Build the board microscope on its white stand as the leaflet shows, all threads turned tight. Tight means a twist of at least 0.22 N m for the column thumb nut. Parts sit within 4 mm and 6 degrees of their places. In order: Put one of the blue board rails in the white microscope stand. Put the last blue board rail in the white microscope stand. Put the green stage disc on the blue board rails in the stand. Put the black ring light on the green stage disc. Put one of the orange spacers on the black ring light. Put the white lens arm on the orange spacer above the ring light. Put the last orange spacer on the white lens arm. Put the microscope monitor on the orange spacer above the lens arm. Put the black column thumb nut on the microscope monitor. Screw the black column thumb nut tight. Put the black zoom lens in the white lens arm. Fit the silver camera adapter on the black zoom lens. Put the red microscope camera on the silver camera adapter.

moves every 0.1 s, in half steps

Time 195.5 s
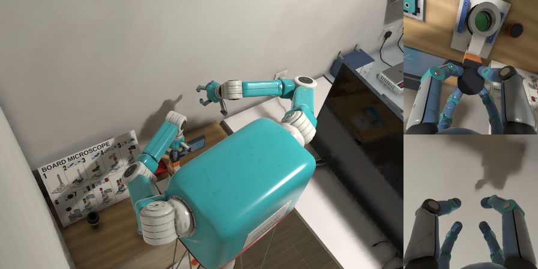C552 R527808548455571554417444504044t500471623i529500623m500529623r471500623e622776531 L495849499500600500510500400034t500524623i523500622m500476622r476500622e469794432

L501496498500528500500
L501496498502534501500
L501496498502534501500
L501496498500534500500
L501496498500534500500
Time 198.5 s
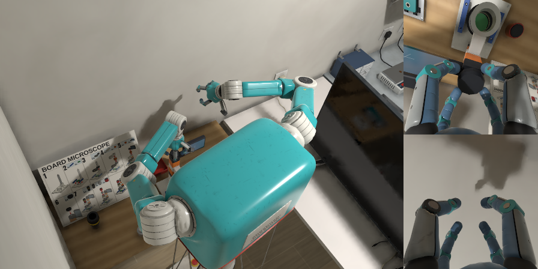C552 R527808548455571554417444504044t500471623i529500623m500529623r471500623e622776531 L495849499500600500510500401047t500530623i530500623m500470623r470500623e468794432

Lt500496500i496500500m500503500r504500500
Lt500495500i495500500m500504500r505500500
Lt500495500
Li495500500m500504500r505500500
L500496500t500500499i499500500m500504500r499500500
Lt500494498i492500497m500507498r508500497
Lt500483493i478500490m500521491r522500490
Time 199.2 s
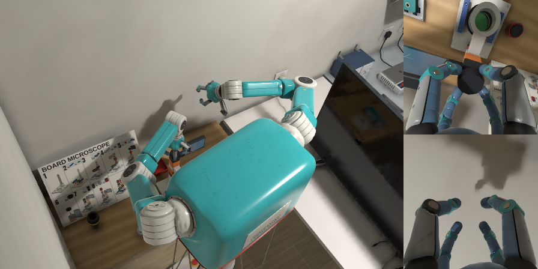C552 R527808548455571554417444504044t500471623i529500623m500529623r471500623e622776531 L495849499500600500510500400039t500526623i526500623m500474623r474500623e468794432

Lt500479491i473500486m500525487r527500486
Lt500481491r525500487
Lt500479489i471500484m500527485r528500485
Lt500477488i468500482m500530483r530500483
Lt500475486i466500479m500532480r533500480
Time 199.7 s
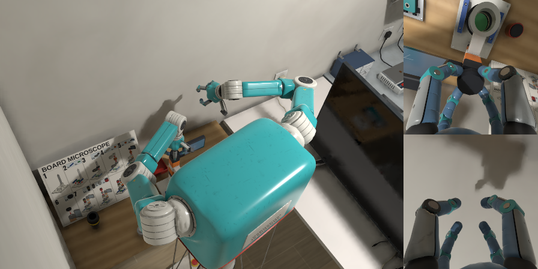C552 R527808548455571554417444504044t500471623i529500623m500529623r471500623e622776531 L495849499500600500509500400035t500524623i524500622m500476622r476500622e468794432

hold
L500496500500502500500
L501496498500514500500
L501496498502526501500
L501496498502532501500
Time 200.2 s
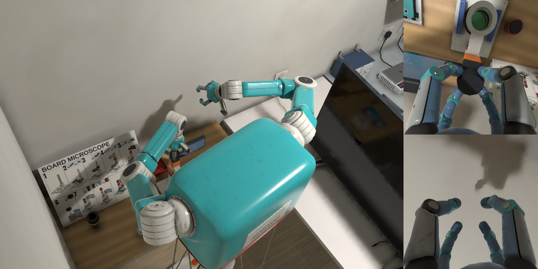C552 R527808548455571554417444504044t500471623i529500623m500529623r471500623e622776531 L495849499500600500499500400034t500523622i524500622m500476622r476500622e468793432

L501496498500534500500
L501496498500534500500
L501496498500534500500
L501496498500534500500
L501496498500534500500
